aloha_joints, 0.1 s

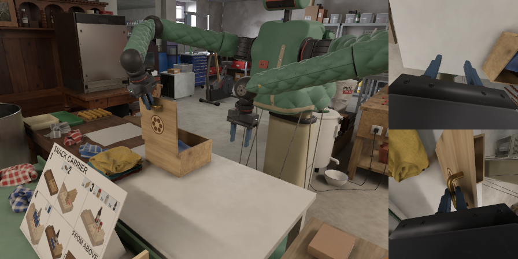R joints 106 32 -114 90 -61 90 -46, 785 -146 324, -37 -6 -93, -92 -12 38, 12. L joints 106 52 -121 129 86 -67 84, 589 194 227, 0 -5 -100, 14 -99 5, 54. Torso joints 788. Camera 1325 798 616, -60 -72 -35, -77 63 2
[1.846, 0.902, -2.109, 2.251, 1.502, -1.165, 1.459, 0.49, 1.843, 0.560, -1.996, 1.575, -1.072, 1.576, -0.804, 0.11, 0.788]

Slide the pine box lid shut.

[1.855, 0.965, -2.129, 2.245, 1.495, -1.211, 1.392, 0.49, 1.843, 0.559, -1.995, 1.574, -1.070, 1.577, -0.805, 0.07, 0.787]
